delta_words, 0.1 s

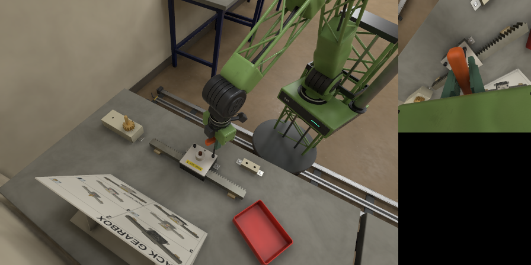R 83 633 408, 1 100 0, 55 0 -83, 17. Base. Camera 763, 3 81 59, 100 -4 0

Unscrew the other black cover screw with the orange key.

R down 1 ccw 20 close 17 B500500500
